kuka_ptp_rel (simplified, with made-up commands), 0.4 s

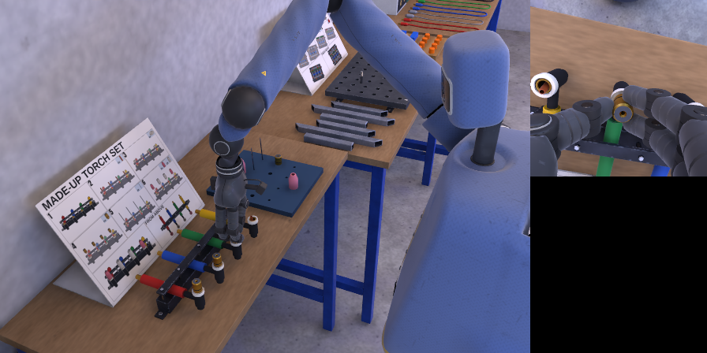R joints 126 10 -105 116 -66 28 94, 567 120 87, 0 0 -100, -22 97 0, 7, tips 0 -15 176, 15 13 178, -15 15 177. Torso joints 506. Base. Camera -79 963 998, 45 -68 -58, -86 -52 -5

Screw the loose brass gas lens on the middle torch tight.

PTP_REL {A1 -2.29, A2 0.39, A3 2.69, A4 -0.06, A5 -3.28, A6 -0.92, A7 40.82}
GRIP(0.0)
